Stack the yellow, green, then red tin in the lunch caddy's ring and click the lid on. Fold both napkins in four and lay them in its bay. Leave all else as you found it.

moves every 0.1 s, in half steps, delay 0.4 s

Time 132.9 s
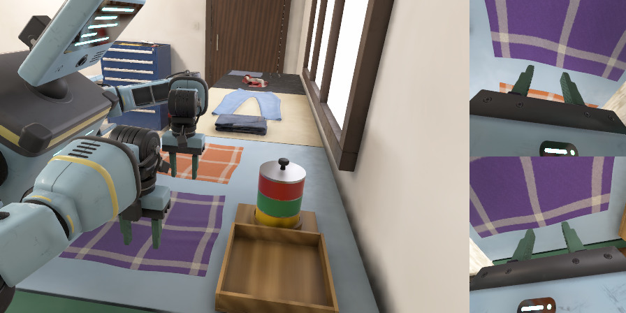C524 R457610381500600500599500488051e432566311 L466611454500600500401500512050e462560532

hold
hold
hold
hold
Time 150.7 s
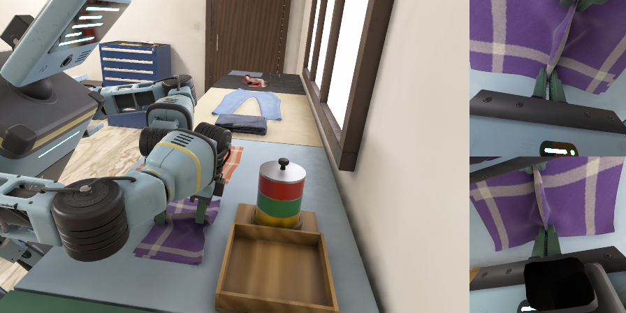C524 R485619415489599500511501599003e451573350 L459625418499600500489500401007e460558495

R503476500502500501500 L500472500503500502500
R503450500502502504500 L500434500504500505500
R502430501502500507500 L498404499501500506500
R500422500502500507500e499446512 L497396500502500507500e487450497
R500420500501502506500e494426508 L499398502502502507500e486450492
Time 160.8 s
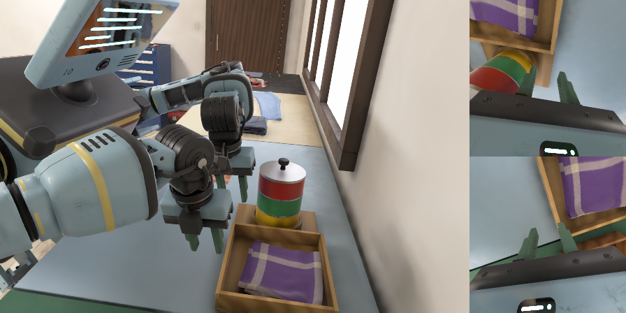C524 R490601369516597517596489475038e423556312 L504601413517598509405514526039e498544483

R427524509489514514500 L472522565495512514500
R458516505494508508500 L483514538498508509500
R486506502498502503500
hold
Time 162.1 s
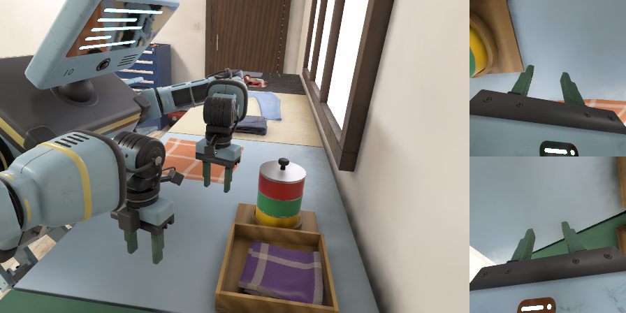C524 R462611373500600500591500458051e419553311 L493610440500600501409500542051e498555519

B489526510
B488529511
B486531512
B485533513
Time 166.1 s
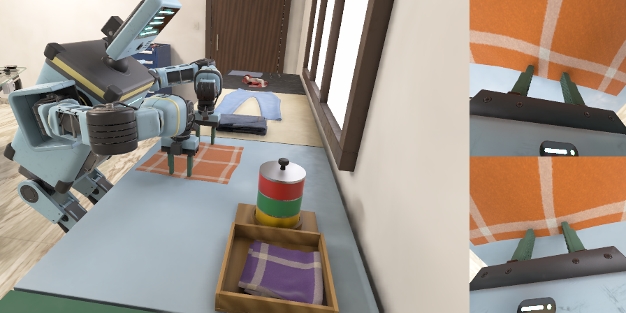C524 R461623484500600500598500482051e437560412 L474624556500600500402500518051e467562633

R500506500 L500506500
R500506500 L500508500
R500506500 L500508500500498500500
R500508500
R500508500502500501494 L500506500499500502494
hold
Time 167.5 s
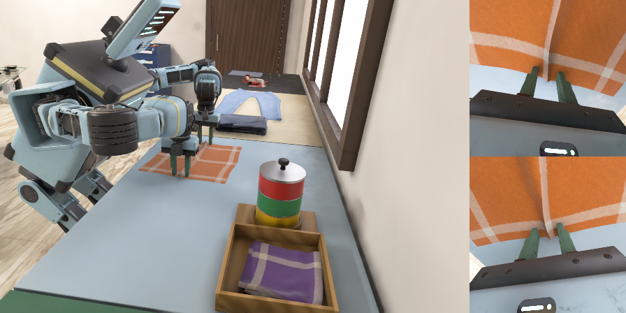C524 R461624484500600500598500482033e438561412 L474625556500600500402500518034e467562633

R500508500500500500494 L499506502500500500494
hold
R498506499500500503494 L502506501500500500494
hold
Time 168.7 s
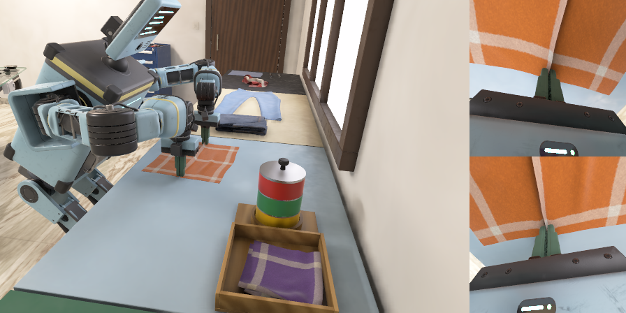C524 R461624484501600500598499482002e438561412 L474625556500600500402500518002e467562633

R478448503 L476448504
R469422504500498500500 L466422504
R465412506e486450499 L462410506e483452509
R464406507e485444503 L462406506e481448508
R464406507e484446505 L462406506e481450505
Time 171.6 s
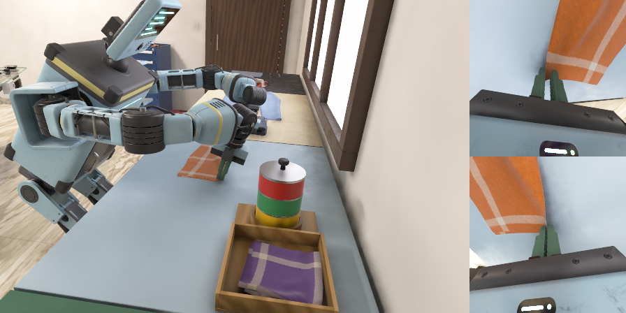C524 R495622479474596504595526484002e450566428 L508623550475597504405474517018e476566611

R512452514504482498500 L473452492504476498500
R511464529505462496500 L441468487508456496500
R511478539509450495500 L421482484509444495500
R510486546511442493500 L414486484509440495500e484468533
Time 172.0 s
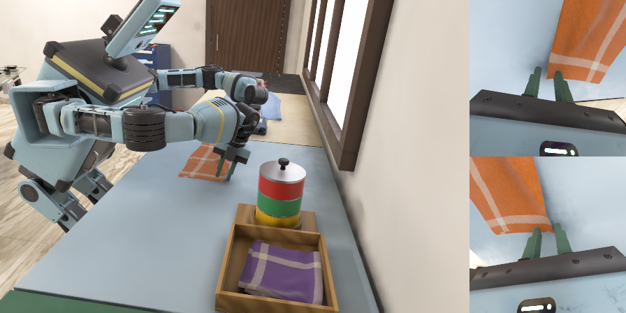C524 R497620479475597504595526483025e450564429 L509620549476597504405475517025e476565610

R509490547509440495500e515496539 L409488483509438495500
R507492546509440495505e513492538 L408490482509438495500
R506492548511440493500e511494534 L412488480509438495500
R503504548512440494510e511504531 L417496476511438496503
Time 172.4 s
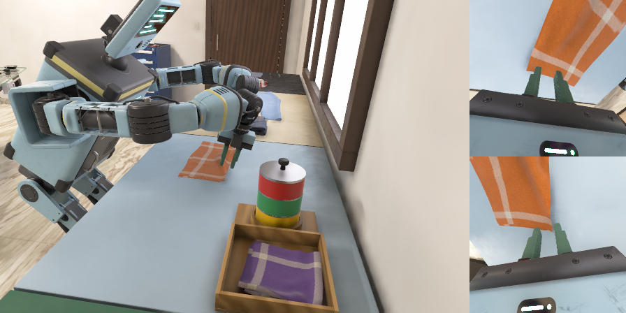C524 R499612484477597502597523508025e452561434 L499613547478597502403478489025e474560615

R502502550512440494500 L431494464511438496500e500474480
R500508548511440493506 L444500454511438496513e506478459
R499510550511440493500 L461506442509440495500e508476441
R499506550512440494507 L476506430509440495509e508472428
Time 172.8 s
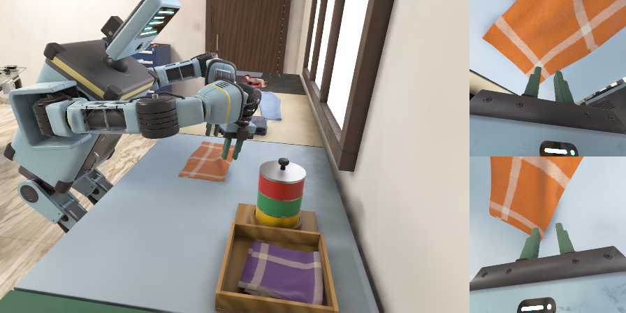C524 R501610493480598500586518547030e455561442 L481611544482598500415484450025e471553619

R498510549512442494500 L490510429508444496500
R498508544509448495500 L499510436506454495500
R499506527505468496500 L502508461502474497500
L500502487
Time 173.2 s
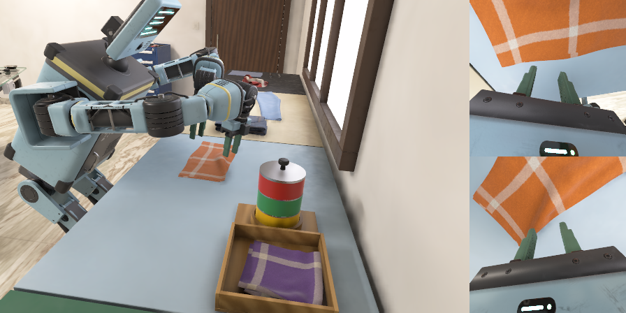C524 R501611505486599500552508585044e457562449 L466610534487599500451494413041e472546611

R500500500501498498500
R500500500
hold
R499504502500500500514 L503502500
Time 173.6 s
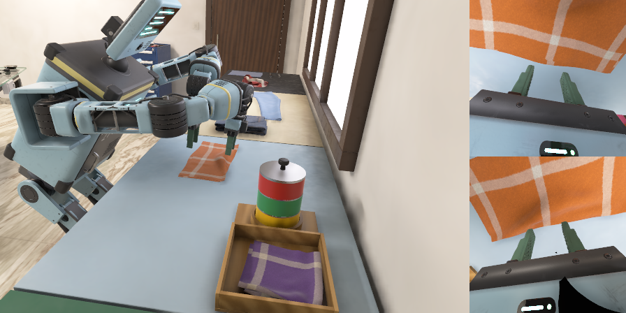C524 R501613514489599501518501598051e458564454 L465612521490600502482500402050e473544597

R491522505 L514512498499500494500
R483544509500498500500 L527522498499498489500
R487552507e501522496 L531528499499498489500
R492548504e501518498 L531526499499498489500
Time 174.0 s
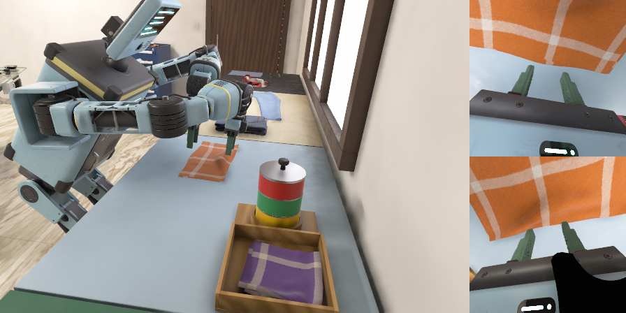C524 R501613514490599502517500599051e458565454 L465612521490600501482499402050e473544597

R497528500 L518516499499498492500
R500510500
hold
hold
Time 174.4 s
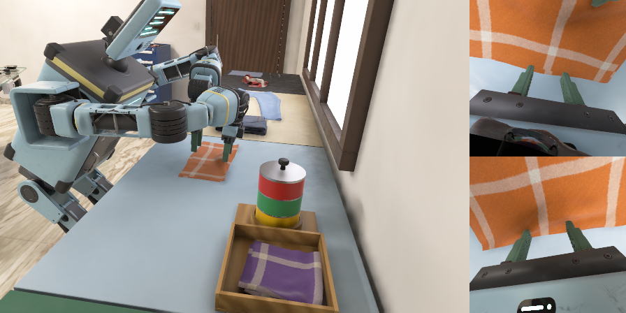C524 R498621516490599502516500599065e459568453 L470616521496600500483500401050e474545597

hold
hold
hold
R500506500
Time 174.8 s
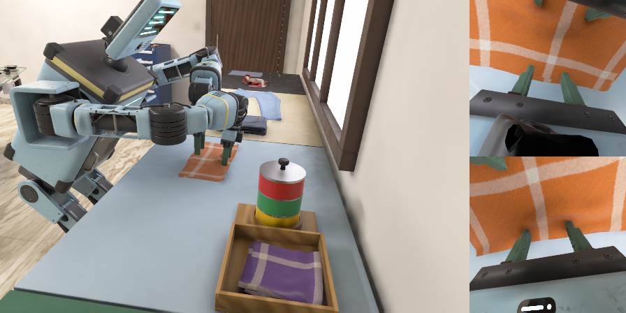C524 R498623516490599502516500599064e459570453 L472618520500600500484500401050e474545596

hold
R500508500
hold
R500508500499500502494
hold
R500508500499500502494
hold
R500506497499500502494
R500508497
R500508497500500500494
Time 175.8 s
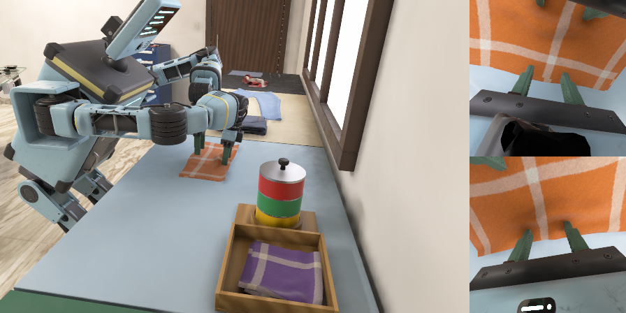C524 R498623516490599502516500599059e459570453 L472618520500600500484500401050e474545596

hold
R500508500499500502494
R500508500
R500508500499500502494
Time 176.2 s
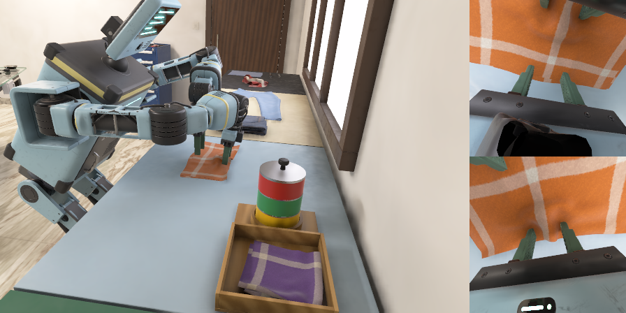C524 R498623516489599502516500599047e459570453 L472618520500600500484500401050e474545596

hold
R500508497500500500494
hold
R501508498499500502494
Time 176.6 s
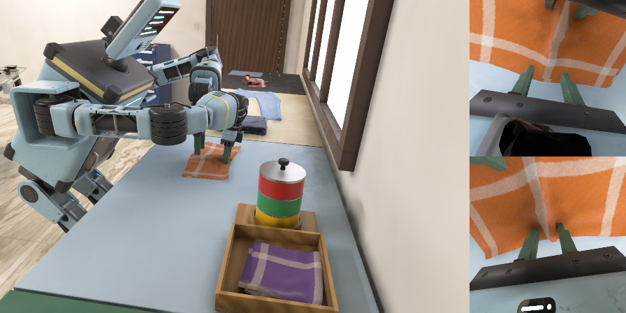C524 R498623516490599502516500599035e459570453 L472618520500600500484500401050e474545596

hold
R500508500500500500494
R500508500500500500500
R500508500499500502496
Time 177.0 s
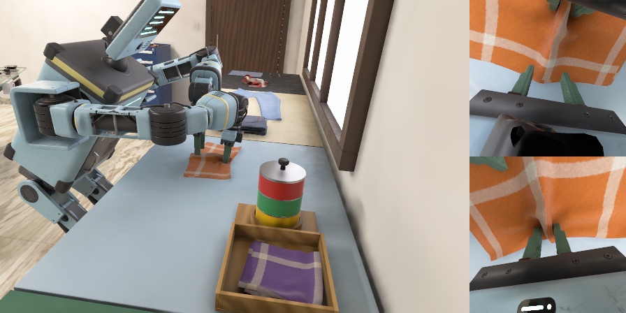C524 R498623516490599502516500599023e459570453 L472618520500600500484500401050e474545596

hold
R500508497500500500497
hold
R500506497499500502497
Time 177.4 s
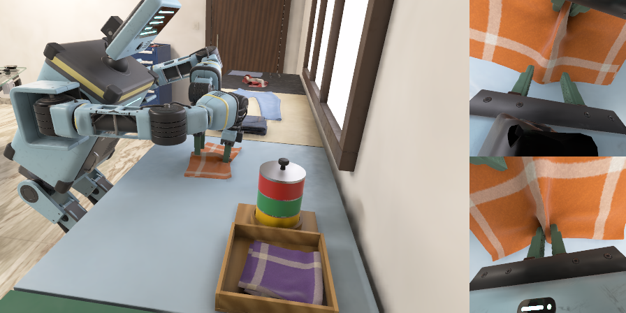C524 R498623516490599502516500599013e459570453 L472618520500600500484500401050e474545596

hold
R501508498
hold
hold
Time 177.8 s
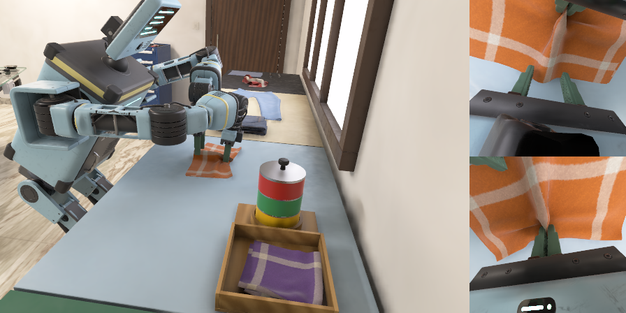C524 R498623516490599502516500599004e459570453 L472618520500600500484500401050e474545596

R501508498500500500504
hold
hold
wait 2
R501498498 L500514500
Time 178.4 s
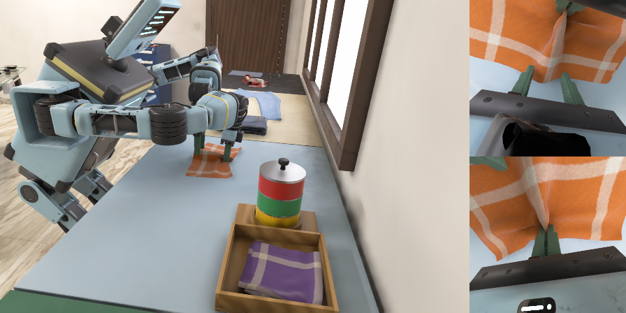C524 R498623516490599502516500599003e459570453 L472618520500600500484500401050e474545596

R501486498 L501526498
R501476498 L501532498
R501474498500502500500 L502528501e502506494
R500484500 L499518502e501504498
R500494500 Le500500500
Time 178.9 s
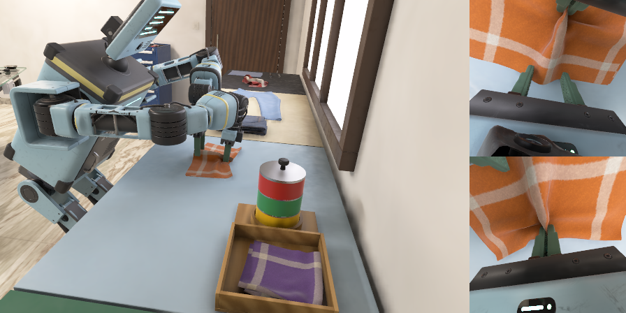C524 R498623516490599502516500599003e459570453 L472619520500600500484500401050e474546596

hold
hold
hold
L500504500
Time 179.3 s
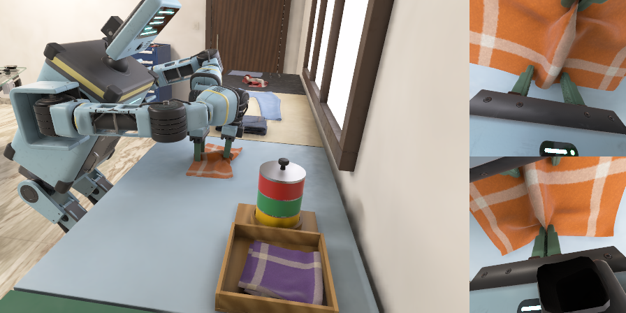C524 R498619516490599502517500599003e458568453 L472625520500600500484500401050e475548595

L500506500
hold
hold
L500508500
hold
L500508500500500500494
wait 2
L500506500499500502494
hold
L500508500500500500494
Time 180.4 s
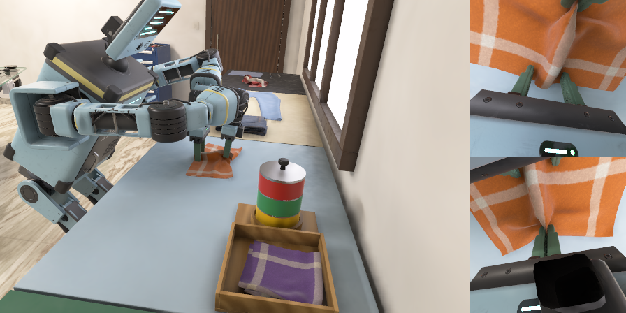C524 R498619516490599502517500599003e458567453 L472625520500600500484500401050e475548595

hold
L500508500500500500494
hold
L499506502499500502494
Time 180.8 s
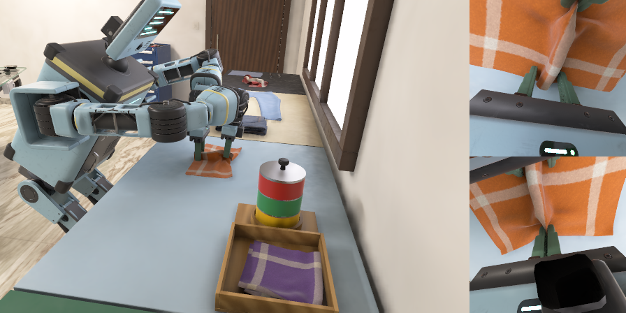C524 R498619516490599502517500599003e458568453 L472625520500600500484500401039e475548595

hold
L500508500500500500494
hold
L500508500500500500494
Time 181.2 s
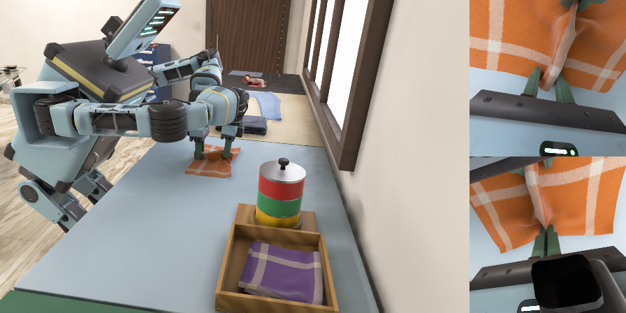C524 R498619516490599502517500599003e458567453 L472625520500600500484500401027e475548595

hold
L500506500500500500496
hold
L500508500500500500497
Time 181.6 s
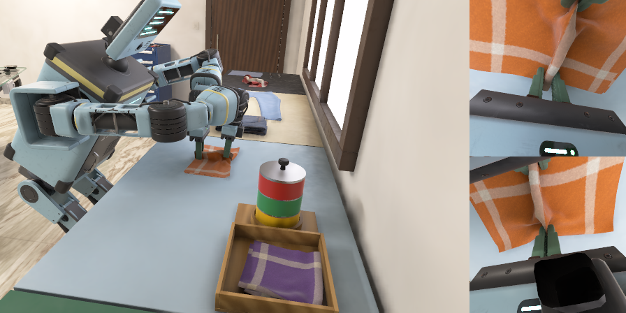C524 R498619516490599502517500599003e458567453 L472625520500600500484500401016e475548595

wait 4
L500508500499500502490
hold
L500508500500500500500
hold
hold
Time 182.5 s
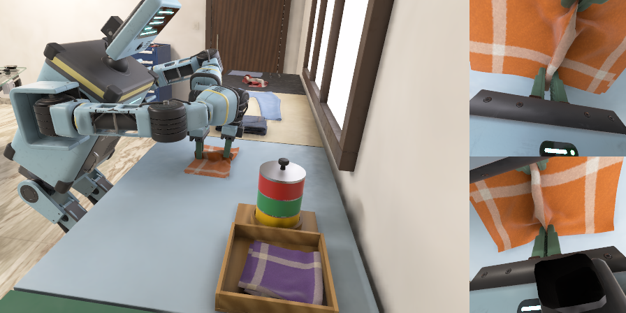C524 R498619516490599502517500599003e458567453 L472625520500600500484500401011e475548595

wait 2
L499500502500502500510
R502500501500502500500 L500490503500504500525
R502500501500504500500 L502484504500506500500
R500500500500504500500 L499482504500506500517
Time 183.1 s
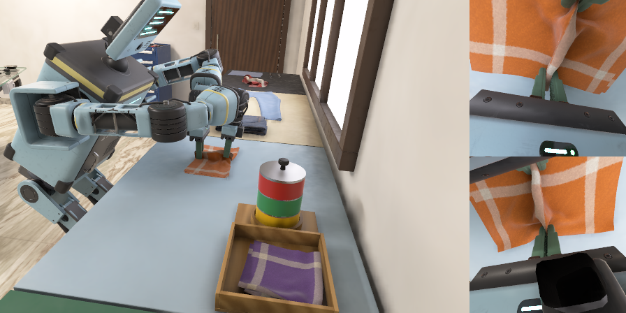C524 R498619516490599502517500599003e458567453 L472625520500600500484500401010e475548595

R500500500500504500500 L499488504499504502500
R500500500500504500500 L500496503499504502500
L502514501
R500500500500502500500 L500526500
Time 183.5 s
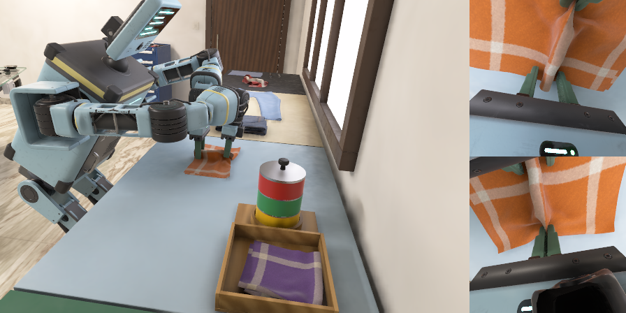C524 R498619516490599502518500598003e459567453 L472623521500600500481500402035e474547596

L500520500
R500500500500502500500
L500504500
hold
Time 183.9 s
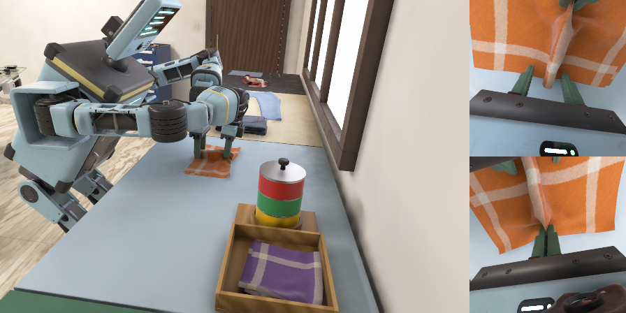C524 R498619516490599502520500598003e458567453 L472623522499600499478499402050e475548597

hold
hold
L500506500
hold
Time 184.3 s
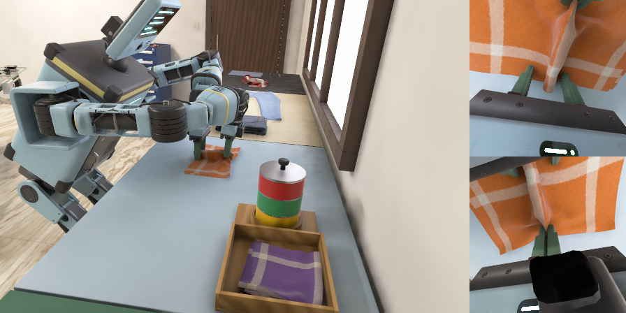C524 R498619516490599502522500598003e458567453 L472625522499600500479500402050e475549597

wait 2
L500506500500500500494
hold
L500508500500500500494
L500506500
L500506500500500500494
hold
L500506500500500500494
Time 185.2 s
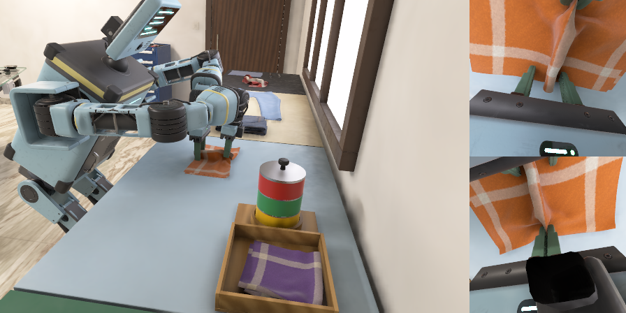C524 R498619516490599502522500598003e458568453 L472625522500600500479500402039e475549596

hold
L500508500500500500494
hold
L502506501500500500494
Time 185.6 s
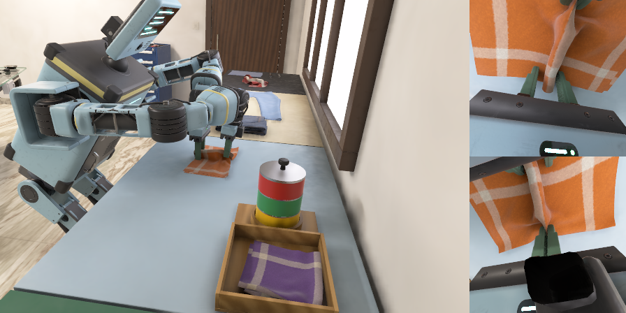C524 R498619516490599502522500598003e458568453 L472625522500600500479500402028e475549596

hold
L500506503500500500494
hold
L500508500500500500496
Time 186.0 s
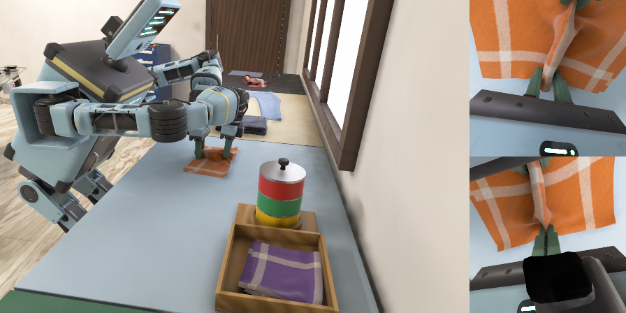C524 R498619516490599502522500598003e458568453 L472625521500600500479500402017e475549596

hold
L500506500500500500496
hold
hold
L500500500
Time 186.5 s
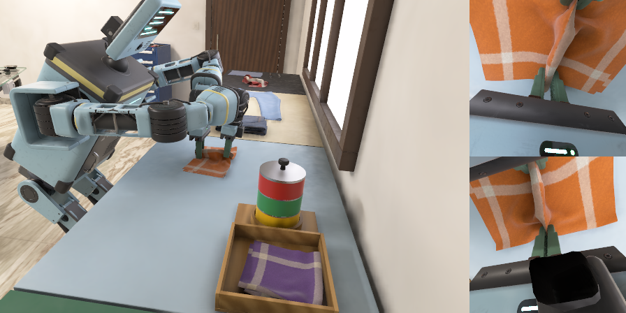C524 R498619516490599502522500598003e458568453 L472625521500600500479500402012e475549597

hold
hold
hold
L500500500
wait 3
L500500500500500500540
L500500500500500500540
L500500500500500500540
L500500500500500500537
hold
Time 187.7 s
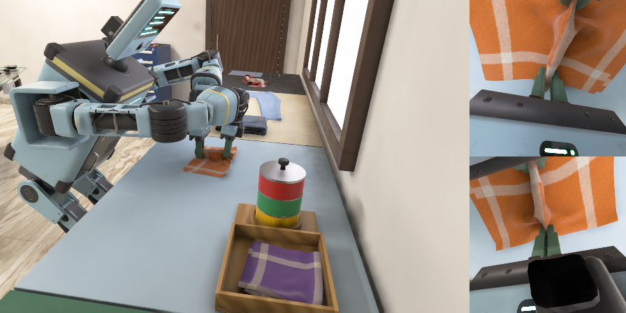C524 R498619516490599502522500598003e458568453 L472625521500600500479500402012e475549597

hold
hold
hold
L500502500
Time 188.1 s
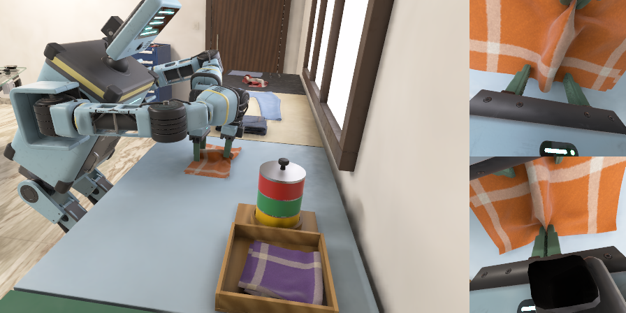C524 R498619516490599502522500598003e458568453 L472625521500600500479500402062e475549597

hold
L500504500
L500506500
L500506500500500500521
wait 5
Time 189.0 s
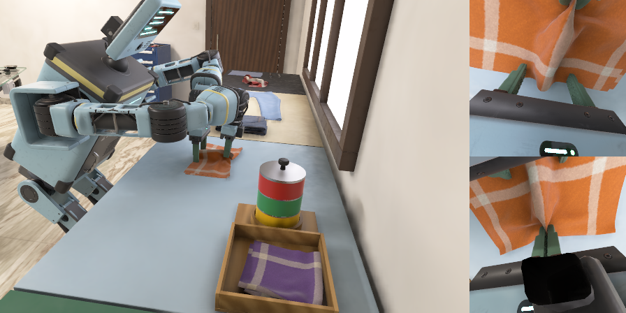C524 R498619516490599502522500598003e458568453 L472625521500600500479500402083e475549596

L500486500
L502474501499500502494
L502478501
L499488502500500500494
L498494499500500500494
hold
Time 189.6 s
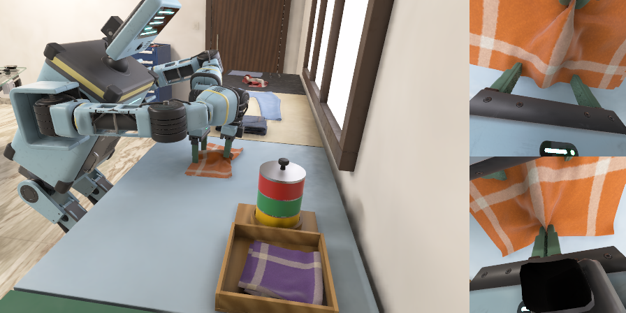C524 R498619516490599502522500598003e458568453 L472624521500600500479500402091e475548596

L500500500500500500494
hold
L500500500500500500494
hold
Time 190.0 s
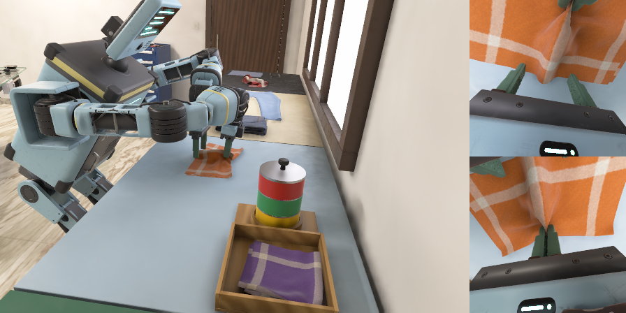C524 R498619516490599502522500598003e458568453 L472620521500600500479500402079e474547597

L500500500500500500494
hold
L500500500500500500494
hold
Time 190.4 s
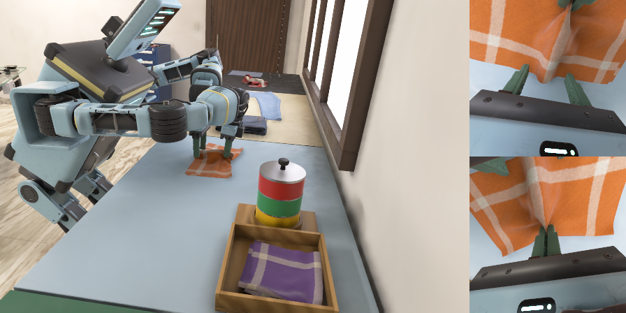C524 R498619516490599502522500598003e458568453 L472620521500600500479500402067e474547597

L500500500500500500495
hold
hold
hold
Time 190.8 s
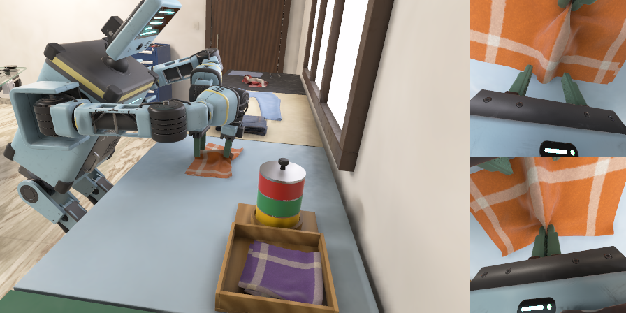C524 R498619516490599502522500598003e458568453 L472620521500600500479500402055e474547597

hold
L504508505501506498500
L506516512500510497500
L504522511498508499500
L502522504
hold
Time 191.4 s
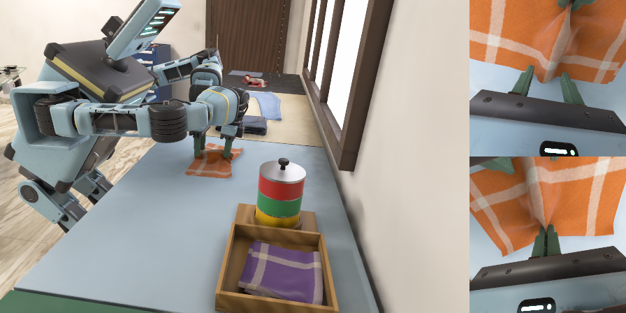C524 R498619516490599502522500598003e458568453 L472620521500600500479500402050e474547597

L498504499
L500502500
hold
hold
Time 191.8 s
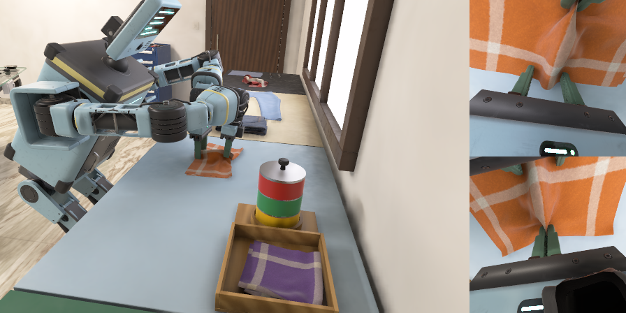C524 R498619516490599502522500598003e458568453 L473624523501600499473499404050e475550599

L500504500
L500506500
hold
L500506500
hold
L500508500500500500494
hold
L500506500500500500494
L500506500499500502494
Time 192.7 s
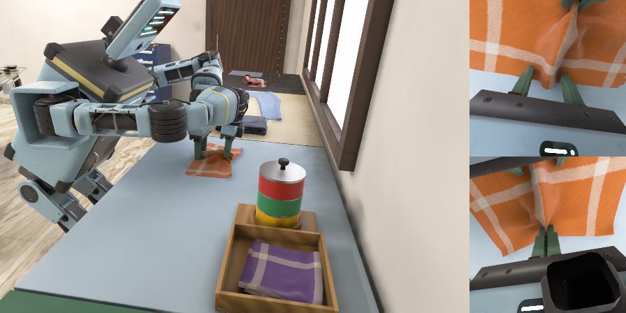C524 R498619516490599502522500598003e458568453 L473625523501600500473500404050e475550599

L500508500499500502494
L500508500500500500494
L500506500500500500494
L500506500500500500494
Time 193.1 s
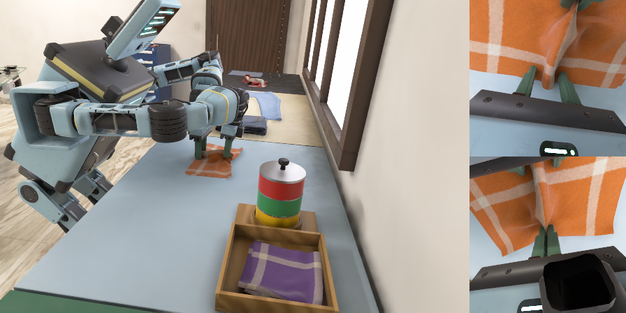C524 R498619516490599502522500598003e458568453 L473625523501600500473500404042e475550598

L500508500500500500494
L500508500500500500494
L499508502500500500494
L499506502500500500494
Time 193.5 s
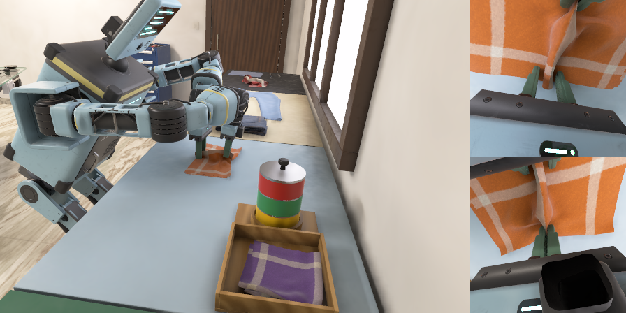C524 R498619516490599502522500598003e458568453 L473625523501600500473500404030e475550598

L500508500500500500494
L500508500500500500495
L500506500500500500496
L500506500499500502497
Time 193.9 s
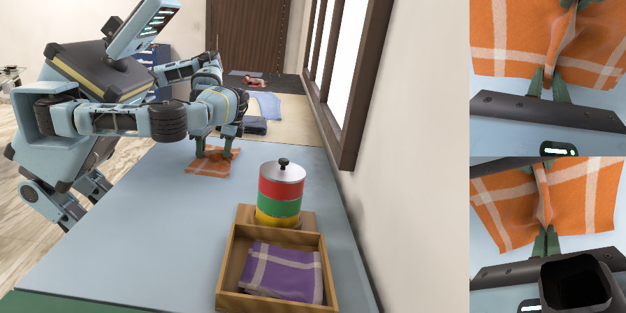C524 R498619516490599502522500598003e458568453 L473625523501600500473500404019e475550598

L500508500
L500508500500500500497
L500506500
hold
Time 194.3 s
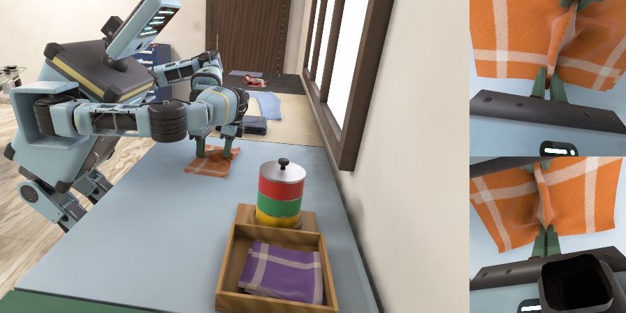C524 R498619516490599502522500598003e458568453 L473625523501600500473500404010e475550598

hold
L500508500
hold
hold
